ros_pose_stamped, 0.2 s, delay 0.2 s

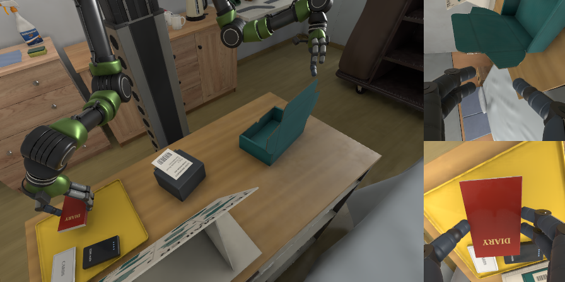R 359 -590 895, 0 0 -100, 49 87 0, 62, tips 0 -39 145, 12 40 147, -12 40 147. L 608 255 1034, 48 -79 -38, -14 36 -92, 48, tips 0 33 146, 12 -32 147, -12 -32 146. Base. Camera 867 -492 1430, -52 46 -72, 71 70 -8
right_pose: {position: {x: 0.3586, y: -0.5904, z: 0.8954}, orientation: {x: 0.251, y: 0.968, z: 0.000, w: 0.002}}
right_gripper: {position: 0.0622}
right_thumb: {thumb_x: 0.0000, thumb_y: -0.0395, thumb_z: 0.1451}
right_index: {index_x: 0.0115, index_y: 0.0400, index_z: 0.1465}
right_middle: {middle_x: -0.0115, middle_y: 0.0397, middle_z: 0.1466}
left_pose: {position: {x: 0.6077, y: 0.2548, z: 1.0342}, orientation: {x: -0.197, y: 0.808, z: -0.529, w: 0.170}}
left_gripper: {position: 0.0481}
left_thumb: {thumb_x: 0.0000, thumb_y: 0.0333, thumb_z: 0.1457}
left_index: {index_x: 0.0115, index_y: -0.0320, index_z: 0.1465}
left_middle: {middle_x: -0.0115, middle_y: -0.0318, middle_z: 0.1464}
base: {forward: 0.0000, left: 0.0000, turn_left: 0.000}

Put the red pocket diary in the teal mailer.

right_pose: {position: {x: 0.3916, y: -0.5005, z: 0.9343}, orientation: {x: 0.217, y: 0.976, z: 0.003, w: -0.001}}
right_gripper: {position: 0.0477}
right_thumb: {thumb_x: 0.0000, thumb_y: -0.0230, thumb_z: 0.1425}
right_index: {index_x: 0.0115, index_y: 0.0252, index_z: 0.1446}
right_middle: {middle_x: -0.0115, middle_y: 0.0248, middle_z: 0.1446}
left_pose: {position: {x: 0.6077, y: 0.2552, z: 1.0340}, orientation: {x: -0.197, y: 0.808, z: -0.529, w: 0.170}}
left_gripper: {position: 0.0482}
left_thumb: {thumb_x: 0.0000, thumb_y: 0.0329, thumb_z: 0.1451}
left_index: {index_x: 0.0115, index_y: -0.0315, index_z: 0.1467}
left_middle: {middle_x: -0.0115, middle_y: -0.0313, middle_z: 0.1466}
base: {forward: 0.0000, left: 0.0001, turn_left: 0.000}
